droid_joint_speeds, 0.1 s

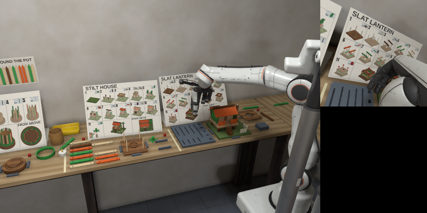R joints -32 3 100 -52 65 54, 597 231 164, 4 7 -100, 92 -40 1, 42, tips 22 32 177, 34 94 178, 9 96 178, -14 57 94, -31 56 84. Torso joints 312. Base. Camera -609 780 871, 85 -25 -46, -28 -96 -1

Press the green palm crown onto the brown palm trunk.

[-0.41, 0.54, -0.45, -0.39, 0.52, 0.51, 0.72, 0.000, -0.068, -0.010, 0.000, -0.009, 0.000, 0.000, 0.000, 0.000, 0.000, 0.000, 0.000, 0.000, 0.000, 0.000, 0.000, 0.000, 0.000, 0.00]
